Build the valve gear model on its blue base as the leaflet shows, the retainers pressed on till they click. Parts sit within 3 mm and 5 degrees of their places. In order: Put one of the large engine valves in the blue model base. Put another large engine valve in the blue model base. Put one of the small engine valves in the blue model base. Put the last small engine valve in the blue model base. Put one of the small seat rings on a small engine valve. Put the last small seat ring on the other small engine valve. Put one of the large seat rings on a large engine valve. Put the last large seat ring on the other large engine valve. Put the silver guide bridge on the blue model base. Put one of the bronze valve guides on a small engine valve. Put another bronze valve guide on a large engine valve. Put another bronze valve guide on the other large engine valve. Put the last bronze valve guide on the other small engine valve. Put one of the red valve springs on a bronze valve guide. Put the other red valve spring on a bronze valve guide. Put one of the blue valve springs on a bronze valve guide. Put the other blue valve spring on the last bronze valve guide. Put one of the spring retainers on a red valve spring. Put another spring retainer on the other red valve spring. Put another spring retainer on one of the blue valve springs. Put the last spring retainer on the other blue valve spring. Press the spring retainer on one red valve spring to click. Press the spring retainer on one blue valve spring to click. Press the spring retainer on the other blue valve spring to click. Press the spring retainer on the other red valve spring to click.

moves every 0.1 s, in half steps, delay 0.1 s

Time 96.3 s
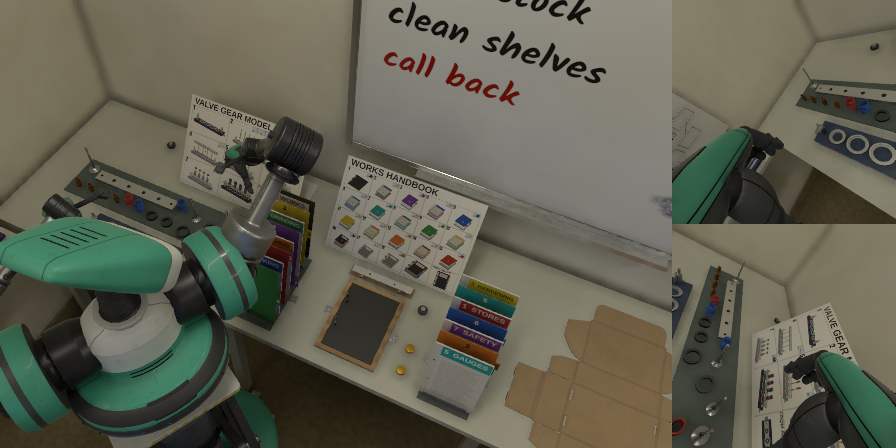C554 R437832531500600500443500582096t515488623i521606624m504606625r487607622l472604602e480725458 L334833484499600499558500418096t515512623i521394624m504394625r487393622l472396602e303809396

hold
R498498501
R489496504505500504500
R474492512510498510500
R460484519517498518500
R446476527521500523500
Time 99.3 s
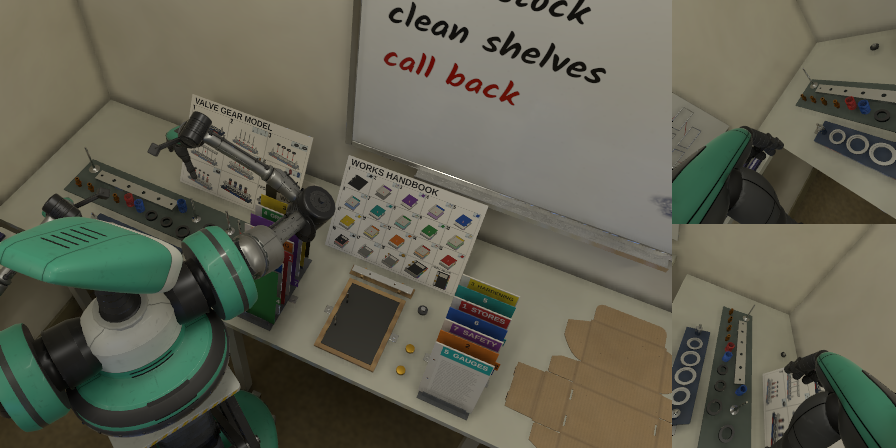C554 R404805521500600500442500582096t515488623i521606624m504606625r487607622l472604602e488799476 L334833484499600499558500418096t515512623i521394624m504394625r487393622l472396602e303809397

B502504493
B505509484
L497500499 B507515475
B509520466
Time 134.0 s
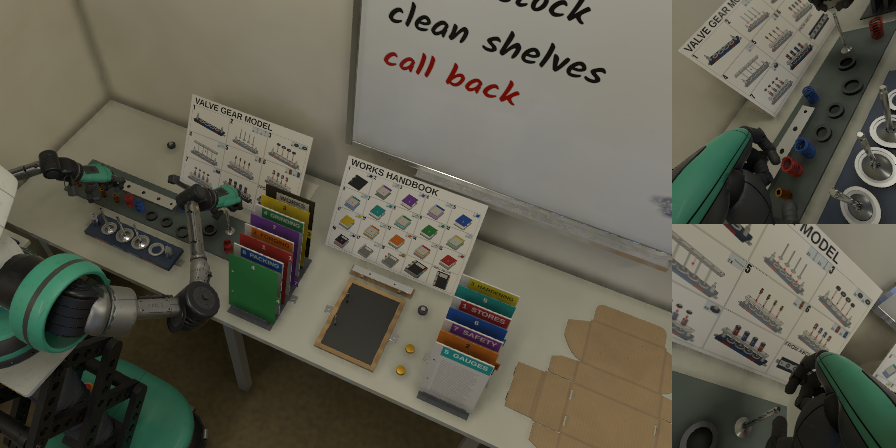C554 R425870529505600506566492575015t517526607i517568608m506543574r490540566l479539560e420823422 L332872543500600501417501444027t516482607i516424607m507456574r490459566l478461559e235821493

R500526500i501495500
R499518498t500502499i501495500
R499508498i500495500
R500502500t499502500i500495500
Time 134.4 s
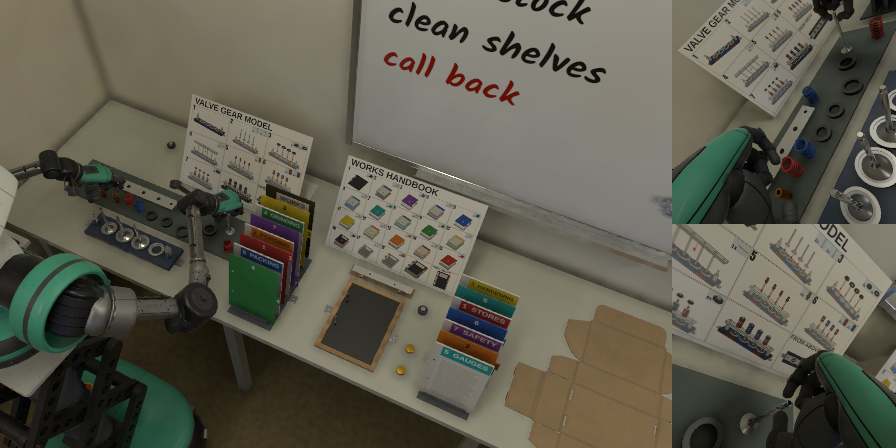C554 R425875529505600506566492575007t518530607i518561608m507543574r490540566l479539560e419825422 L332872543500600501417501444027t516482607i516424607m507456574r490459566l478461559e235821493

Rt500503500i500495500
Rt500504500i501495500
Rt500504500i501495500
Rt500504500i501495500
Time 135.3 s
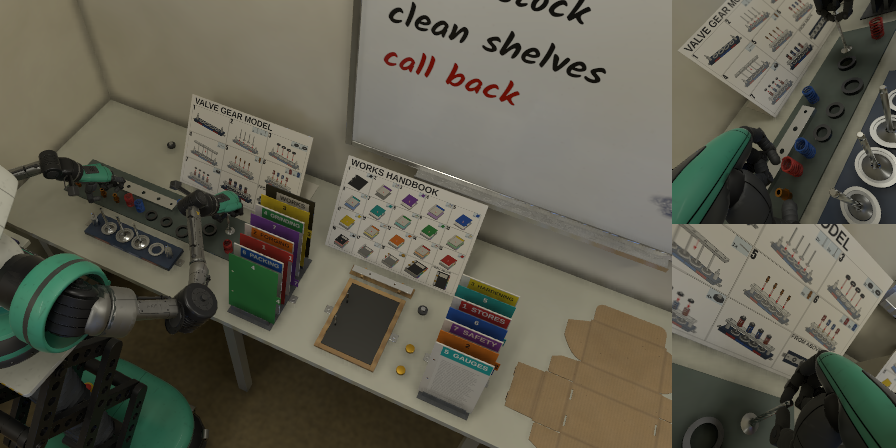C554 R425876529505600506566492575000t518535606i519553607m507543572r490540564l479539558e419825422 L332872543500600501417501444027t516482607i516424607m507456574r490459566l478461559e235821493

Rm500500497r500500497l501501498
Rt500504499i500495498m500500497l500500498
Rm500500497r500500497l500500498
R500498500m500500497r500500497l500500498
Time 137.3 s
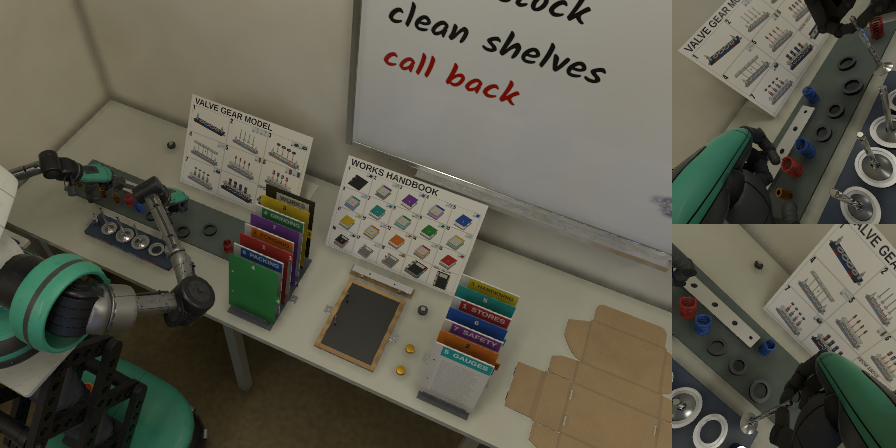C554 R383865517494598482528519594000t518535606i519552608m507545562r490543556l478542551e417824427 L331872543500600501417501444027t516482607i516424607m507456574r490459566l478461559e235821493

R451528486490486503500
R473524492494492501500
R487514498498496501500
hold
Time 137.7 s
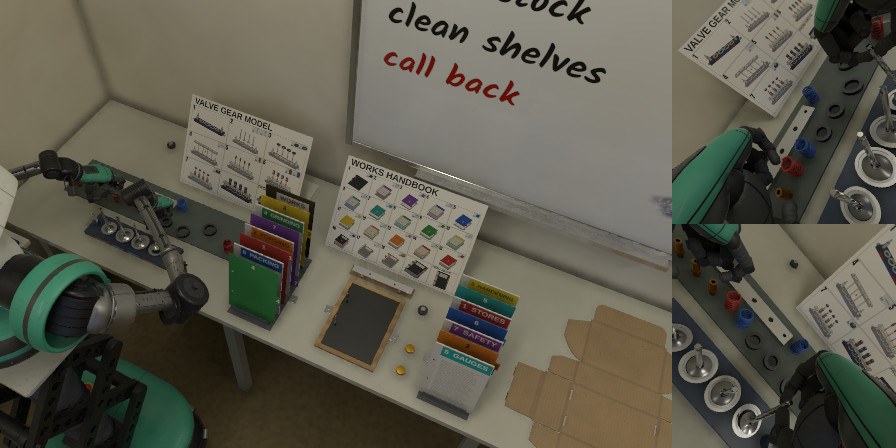C554 R373870515495596474519526595000t518535606i519552608m507545562r490543556l478542551e413826429 L332872543500600501417501444027t516482607i516424607m507456574r490459566l478461559e235821493

hold
hold
R502506499497500499500
R503512501
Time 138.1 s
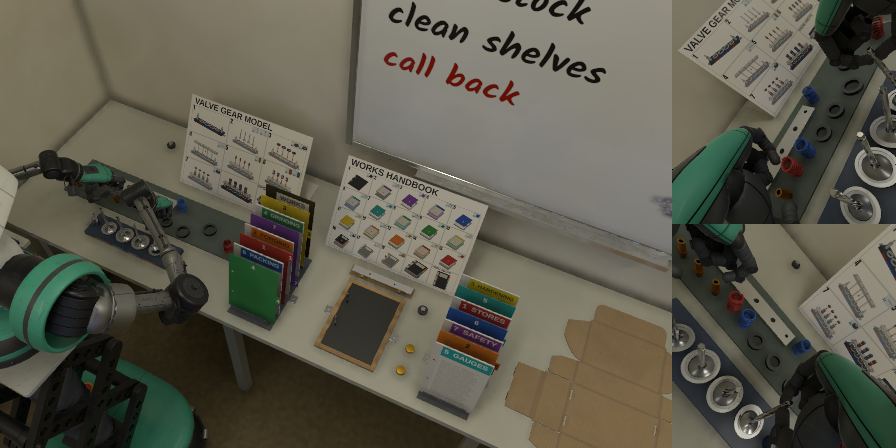C554 R373871515495597475518526595000t518535606i519552608m507545562r490543556l478542551e412827429 L332872543500600501417501444027t516482607i516424607m507456574r490459566l478461559e235821493

R501512502497500499500
R500508500
R501504502502500499500
R501500502508500498500
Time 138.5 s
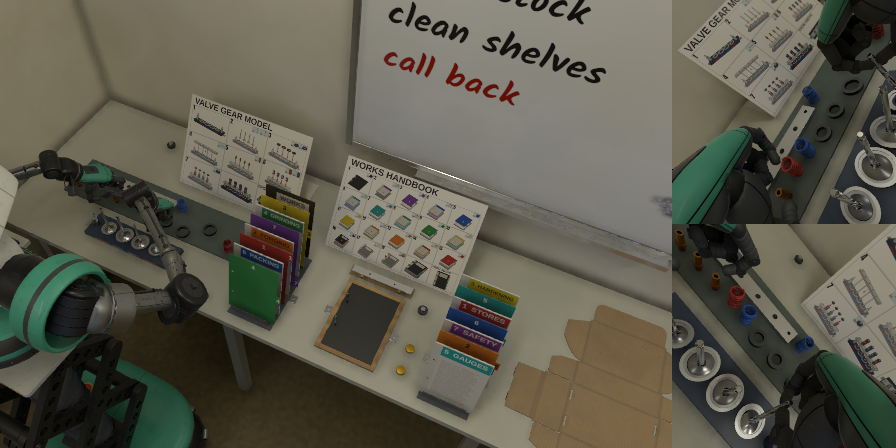C554 R373873515495596473519528594000t518535606i519552608m507545562r490543556l478542551e412827430 L332872543500600501417501444027t516482607i516424607m507456574r490459566l478461559e235821493

R498496492520500496500
R497496479531500494500
R495498471536500494500e527508437
R494500469534500495500
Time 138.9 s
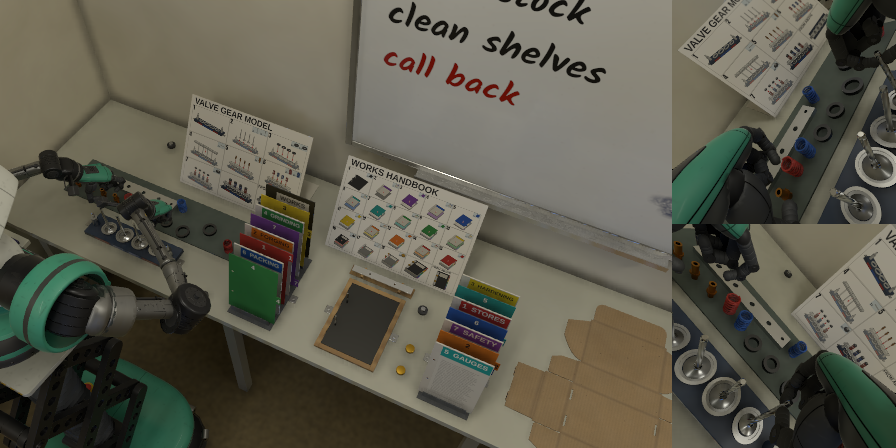C554 R373873513499599489519511598000t518535606i519552608m507545562r490543556l478542551e414829424 L331872543500600501417501444027t516482607i516424607m507456574r490459566l478461559e235821493

R495500478525500496500
R495502487515500499500
hold
R499500498502500499500
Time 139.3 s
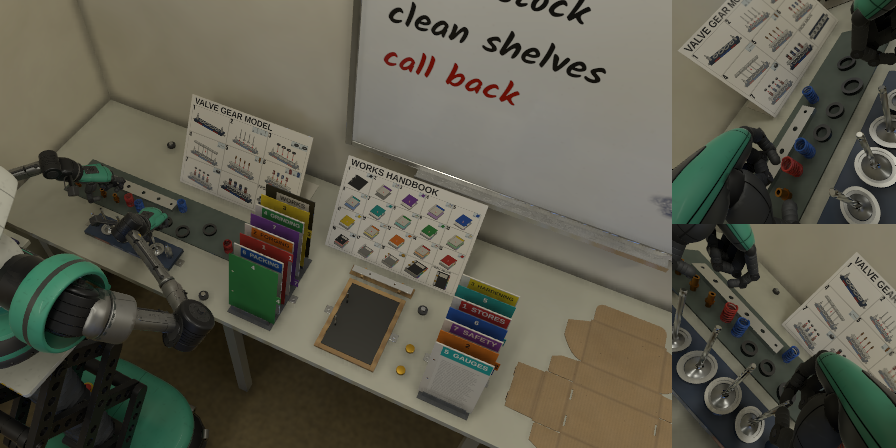C554 R372873509501600506519494598000t518535606i519552608m507545562r490543556l478542551e417830414 L331872543500600501417501444027t516482607i516424607m507456574r490459566l478461559e235821493

hold
hold
Rt500504498i501497498 L511504499497502499500
R500498500t500501499i500499499 L523510496495504498500
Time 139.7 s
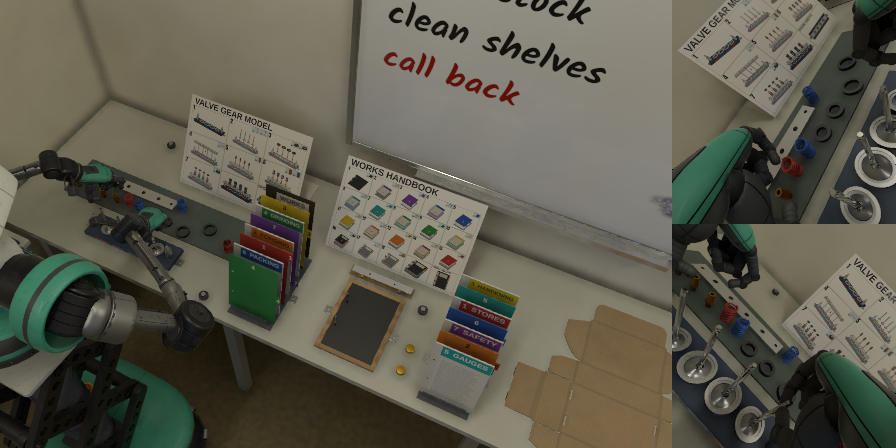C554 R372873509502600506519494598000t518535606i519552608m507545562r490543556l478542551e417830413 L332872543500600501417500444027t516482607i516424607m507456574r490459566l478461559e235821493

Rt500499500i500501500 L542522493489508497500
R503496501t500498500i500501500 L560530493484512495500
R504490500498498501500t500498500i500502500 L578538489481516494500
R506484499498494501500t500497500i500502500 L591542487478518494500
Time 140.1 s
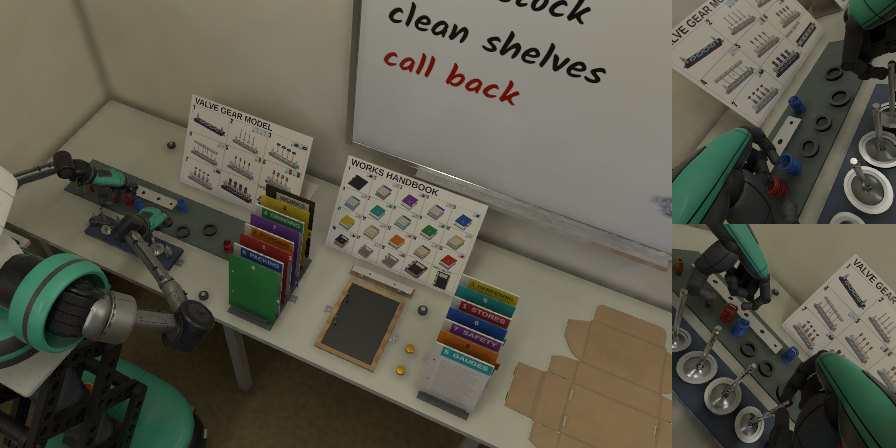C554 R372873509502600506519494598001t518533606i519554608m507545562r490543556l478542551e417830413 L342877541502600491413497450027t516482607i516424607m507456574r490459566l478461559e243824495

R510482497498486501500t500494501i499507499m500499502r500499501l500499501 L594546485477518495500
R514484497496478500500t499491500i498513499m500499506r500499502 L593546486477518495500
R518496495494474501500t499487500i498517499r500498506l500499504 L583540489479516495500
R518508495494474501500t498490501i498515500m500500506r500499504l501497505 L570534491485514497500
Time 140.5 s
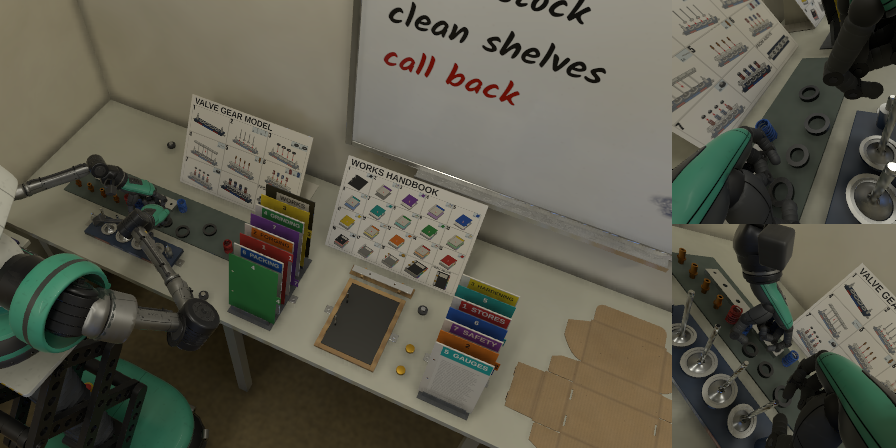C554 R375869509501600504507496600013t517526607i518564607m507544566r490542557l478541552e421827413 L362888537503596472407493464027t516482607i516424607m507456574r490459566l478461559e265829498

R514512497494480501500t498493500m499500506r500497504l501498506 L551524493489510497500
R508512498496486502500t499498500r500498503 L531514494492506498500
R504506498m500500504r500499503l500501503 L512506498
R501502497500498500500r500500502l500500502
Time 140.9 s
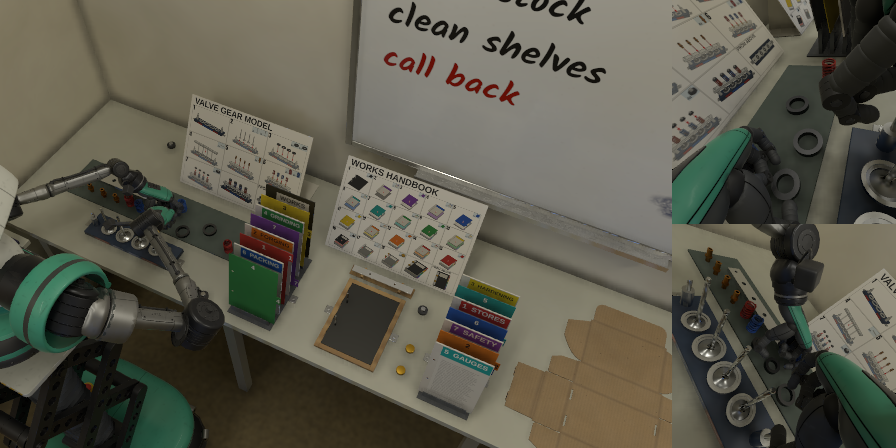C554 R377872508499600500493500600027t516517607i516575608m506544573r490539563l479539558e424824411 L372892536502593464405491471027t516482607i516424607m507456574r490459566l478461559e282828499

Rr500500502 L500500500
Rr500501502
L500502500
L498508501500498500500
L498514501
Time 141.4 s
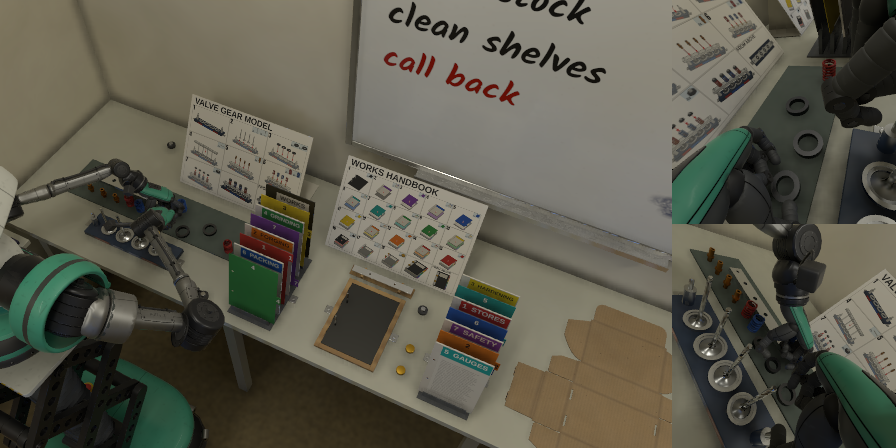C554 R377872508500600500493500600027t516518607i516576608m507544574r490540566l478539560e424824411 L372892536503593464405491471027t516482607i516424607m507456574r490459566l478461559e282828499

L498516501
L500516500
R500498500 L500512500
hold
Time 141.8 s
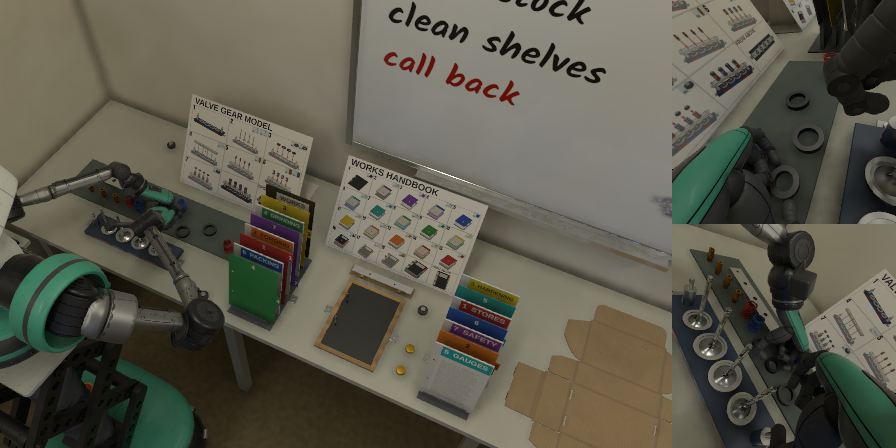C554 R377872508500600500493500600027t516518607i516576608m507544574r490540566l478539560e424824411 L372896536503593464405492470027t516482607i516424607m507456574r490460566l478461559e284828498

L499508498500500500500
Lr500500501
L499506498
hold
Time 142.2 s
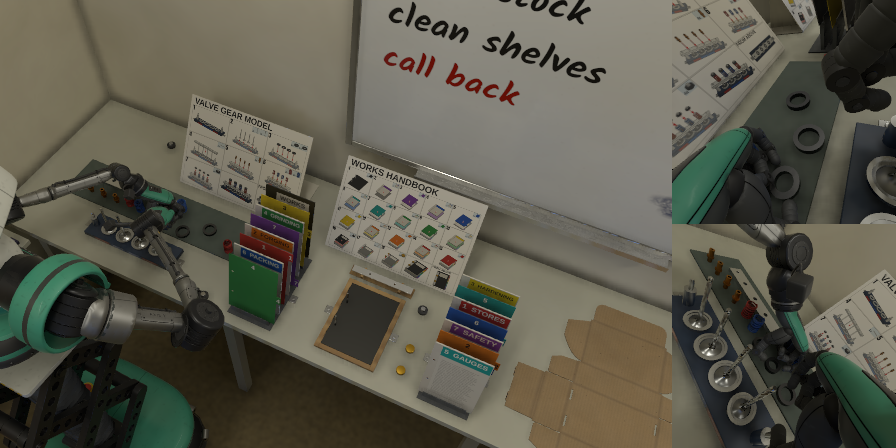C554 R377872508500600500493500600027t516518607i516576608m507544574r490540566l478539560e424824411 L372896536504594466405493470027t516482607i516424607m507456574r490460565l478461559e283829498

Lt500497500i500503500
L498510496496500502500t501495500i501505500
L500514496495500503500
L500516496i501505500
L497518495i500505500r500499501
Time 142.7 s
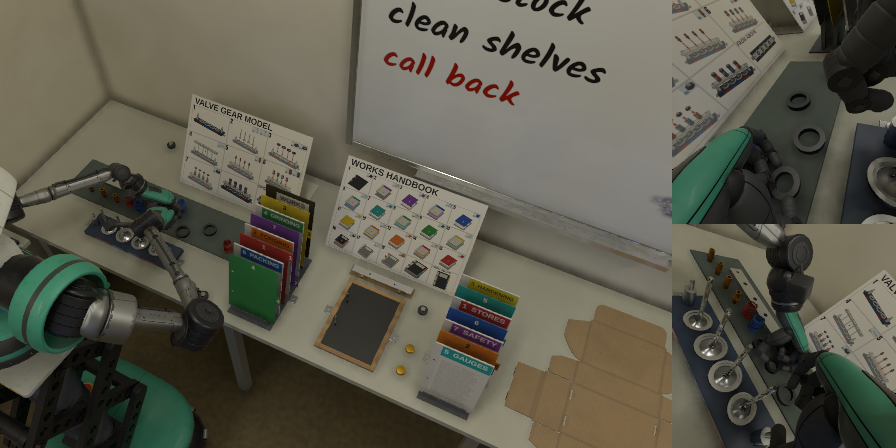C554 R377872507500600500493500600027t516518607i516576608m507544574r490540566l478539560e424824411 L372896536504594465405493469020t517478607i517429607m507456574r490461565l478461559e284828498

Lt499504500i500505500
Lt499501499i500501499r500499501
Lt499498499i500502499m500500497r500499499l500500498
L497518495493502504500t500496499i500500499r500499498l501500497
Lt501495499i501503499m500500497r500500497
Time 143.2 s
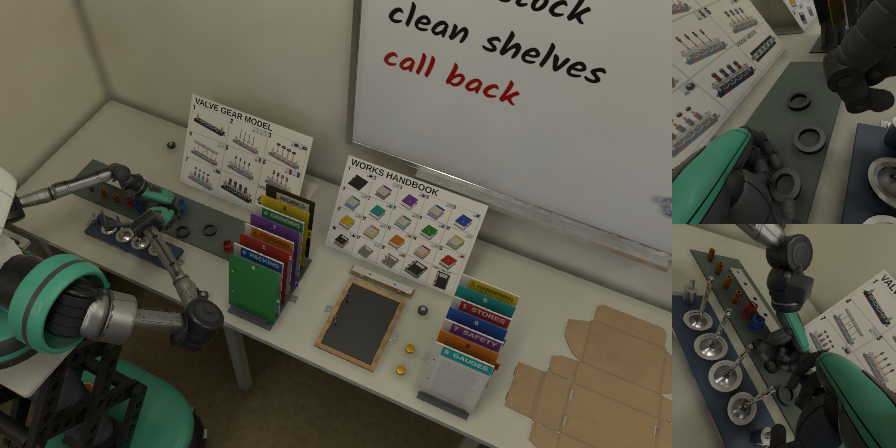C554 R377872507500600500493500600027t516518607i516576608m507544574r490540566l478539560e424824411 L372896536504594466405493469020t516479606i517431607m507456573r490461564l478461559e284829498

Lt501495499i501505499m500500497r500500497l501499497
L493516492m500500497r500500497
L489506492t500496499m500500497l500499498
L484494491m500500497r500499497l500500498
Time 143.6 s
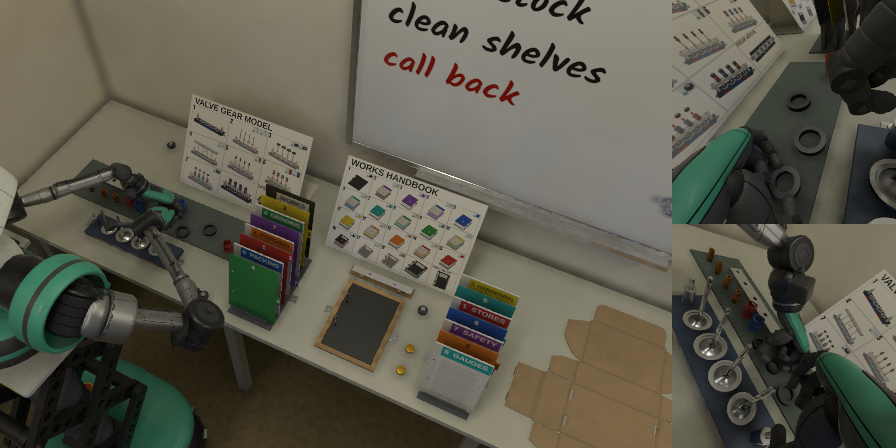C554 R377872507500600500493500600027t516518607i516576608m507544574r490540566l478539560e424824411 L373896536504594465405493470019t517477606i517430607m507456569r490460561l479460555e285828498

L473474492496496502500m500500497l500500498
L464450492500494500500t499497499m500500497r500499498l500499498
L449432489500494500500t499498499i500504499m500499498r500499499
L440422487499492498500t499497498i500505498r499498499
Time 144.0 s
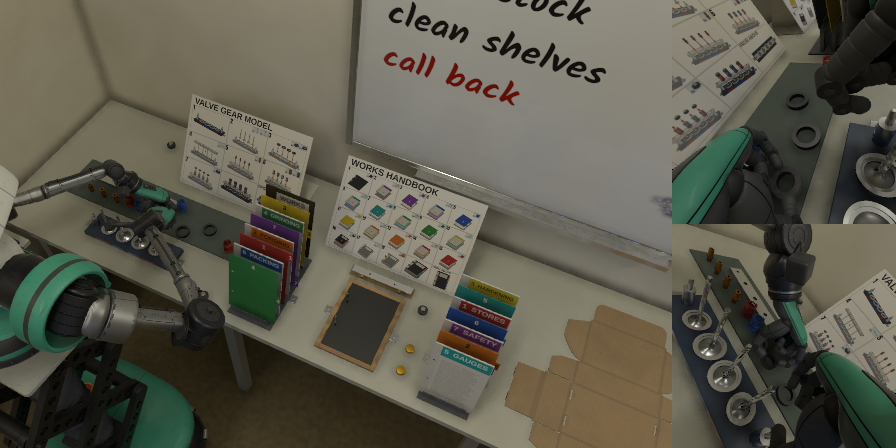C554 R377872508499600500493500600027t516518607i516576608m507544574r490540566l478539560e424824411 L367891535503593465406491468019t517477607i517431608m507456565r490460558l479460553e276829498

L433420486499492498500t500497498m500499499e406484503
L431420485500492500500l500499499
L430420484498492501500m500500499r500499499
L430420484497492499500i501506498
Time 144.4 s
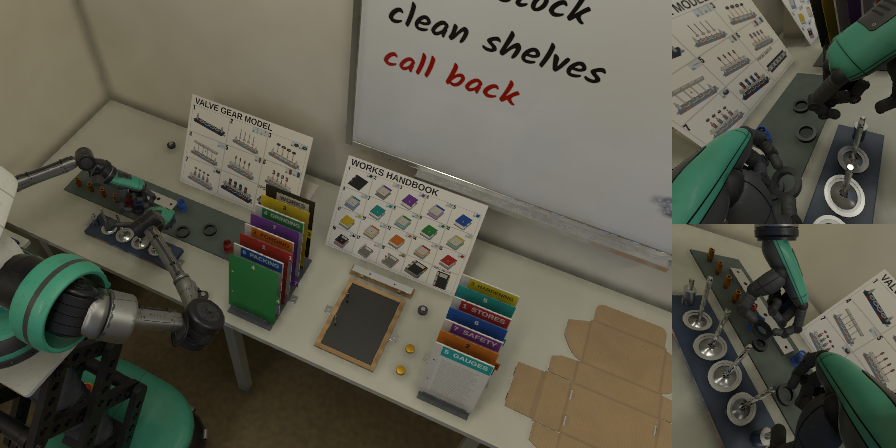C554 R377872508499600500493500600027t516518607i516576608m507544574r490540566l478539560e424824411 L354874532507594466408493462019t517477607i517431608m507455564r490458557l478459552e255827498

L430428484497492499500m500500499
L432440484500492500500
L440470487500494500500
L451504490498494501500
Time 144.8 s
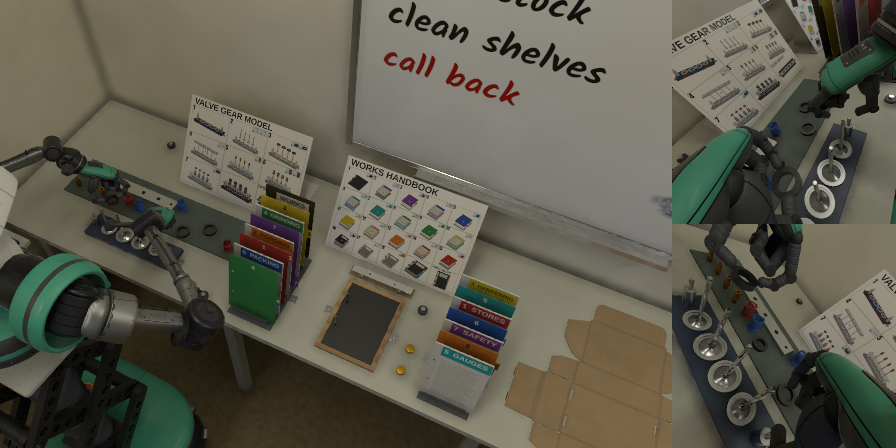C554 R377872508499600500493500600027t516518607i516576608m507544574r490540566l478539560e424824411 L339859529509594467411493455019t517477607i517431608m507455563r490457556l478458551e238820496

L468542495
L480572497500498500500t500498499i501504498
L489594497t500499499m500501502r500500501l501501501
L495600498m500501503r500501502l501501502
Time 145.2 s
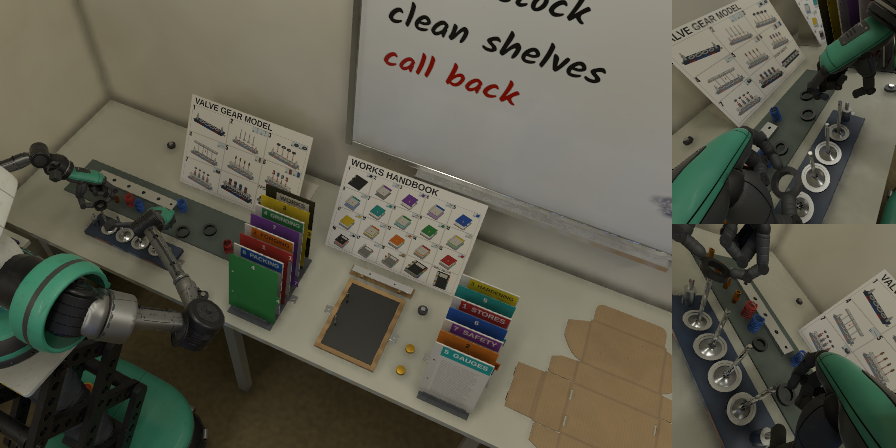C554 R377872508499600500493500600027t516518607i516576608m507544574r490540566l478539560e424824411 L331866527510594467412493453019t517477607i517431608m507455563r490457556l478458551e231819492

L497588499i500503499m500501504r500501503
L498572501t499499499i500504499l500501502
L500552500t499498499
L499534498i501505498m500500499l501500500
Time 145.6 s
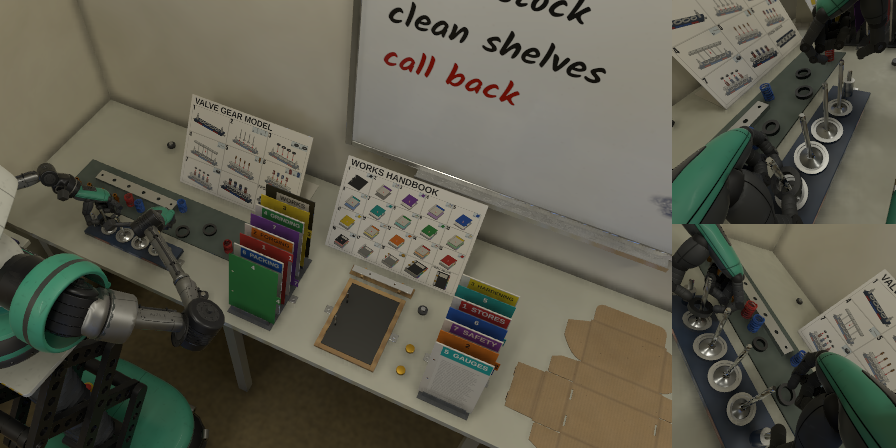C554 R377872508500600500493500600027t516518607i516576608m507544574r490540566l478539560e424824411 L330885527511594467412493453019t517477607i517431608m507456567r490458559l479459554e234825488

L500514500i501504498r500500499l500500499
Lt500499499i501503499
L500498500m500500501r500500501l500500501
hold
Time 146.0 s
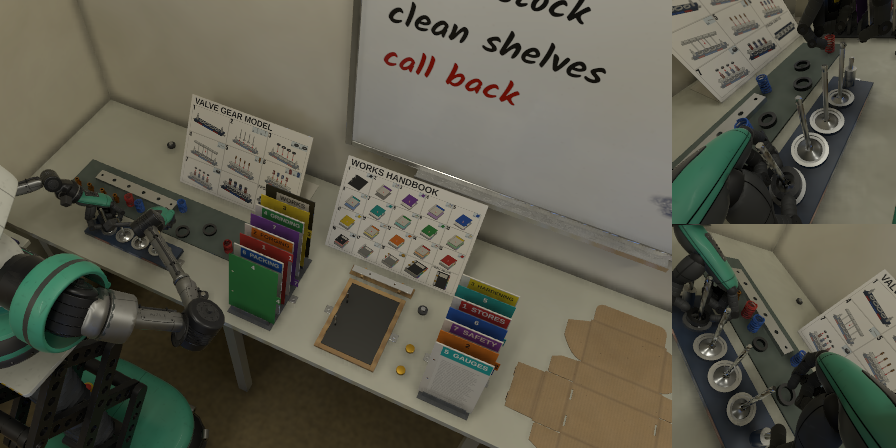C554 R377872508500600500493500600027t516518607i516576608m507544574r490540566l478539560e424824411 L330890527510594467412493453019t517477607i517431608m507456566r490458559l478460553e235826488

L500500500m500500502
L501502502502498499500
L502504504504498498500
L501504502
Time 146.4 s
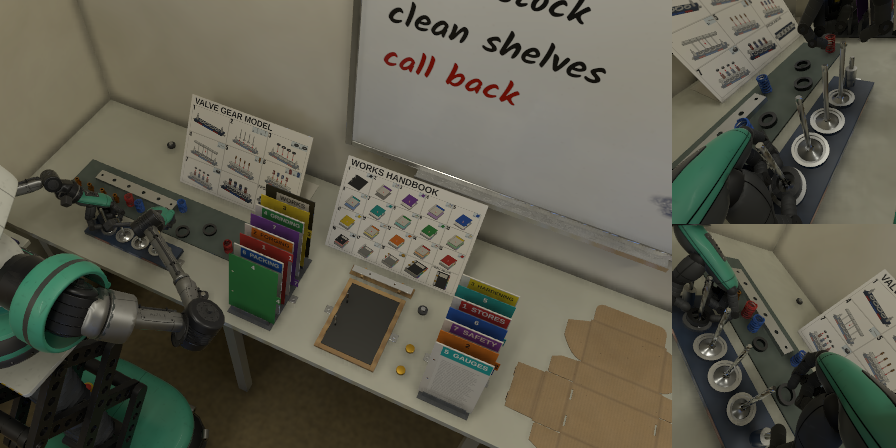C554 R377872508500600500493500600027t516518607i516576608m507544574r490540566l478539560e424824411 L330890527511594468412494452019t517477607i517431608m507456568r490458560l478459555e235826487

L498504501
hold
L499502498
hold
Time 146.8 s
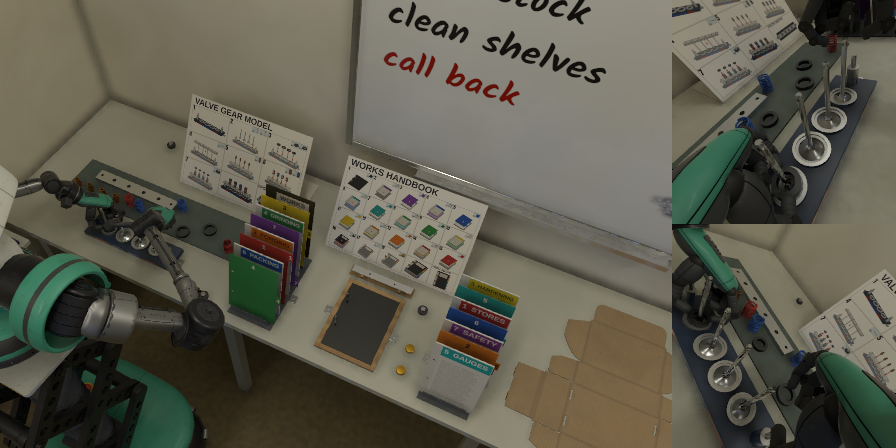C554 R377872508500600500493500600027t516518607i516576608m507544574r490540566l478539560e424824411 L330891528512594469412495452019t517477607i518431608m507456568r490458560l478459555e235826487

hold
L498500501
hold
hold
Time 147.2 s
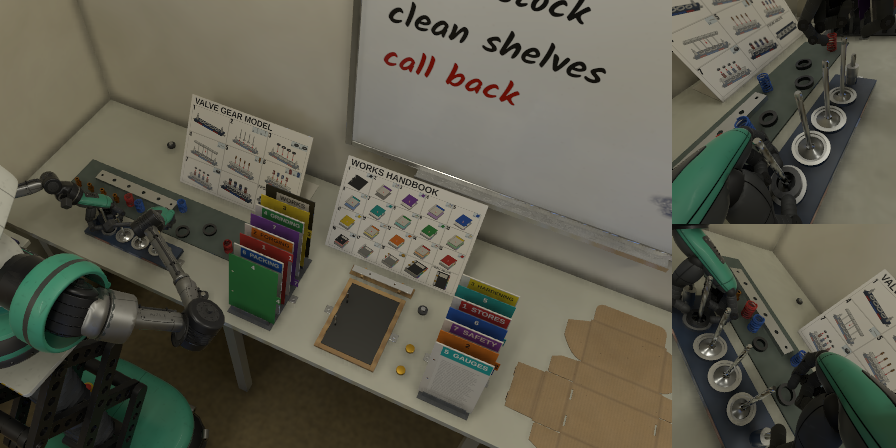C554 R377872508500600500493500600027t516518607i516576608m507544574r490540566l478539560e424824411 L330891528511594469412495452019t517477607i518431608m507456568r490458560l478459555e235826487

L499500498
hold
hold
L500498500i500502499
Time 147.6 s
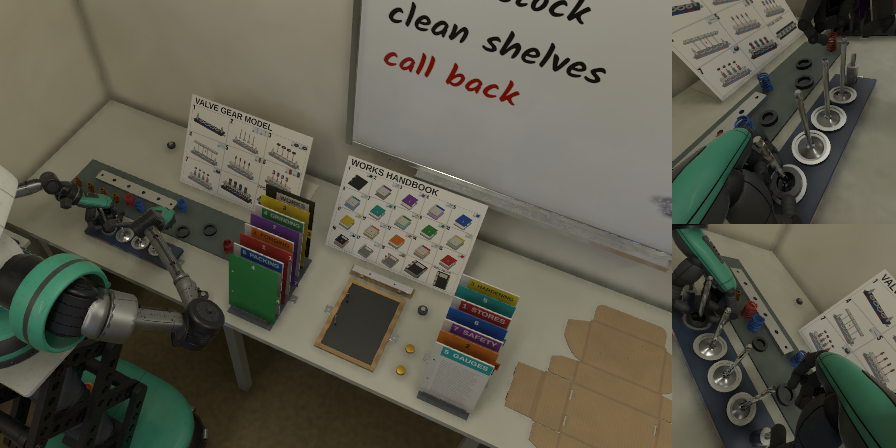C554 R377872508500600500493500600027t516518607i516576608m507544574r490540566l478539560e424824411 L330891527512594469412495452019t517477607i517431608m507456568r490458560l478459555e235826487

Lt500499500i500501500
Lt500501500i500499500
L500498500t500502500i500498500
Lt500503500i500497500
